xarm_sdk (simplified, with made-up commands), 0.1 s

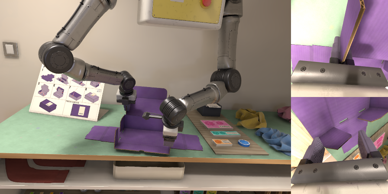R -104 23 84, 51 -19 -84, 78 -29 55, 76. L 179 158 106, 39 -14 -91, -32 -95 1, 3. Base. Camera -794 321 466, 92 -25 -29, -24 -97 7
right.set_servo_cartesian([-103.8, 23.5, 84.4, 146.8, 0.3, 69.6])
right.set_gripper_position(689)
left.set_servo_cartesian([178.8, 158.0, 105.9, 179.6, -24.3, -18.5])
left.set_gripper_position(23)
base.move(0.0, 0.0, 0.0)

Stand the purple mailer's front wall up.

right.set_servo_cartesian([-82.4, 15.0, 95.6, 148.8, 0.0, 69.5])
right.set_gripper_position(682)
left.set_servo_cartesian([174.9, 156.9, 98.7, 180.1, -24.0, -20.3])
left.set_gripper_position(0)
base.move(0.1, 0.1, 0.0)
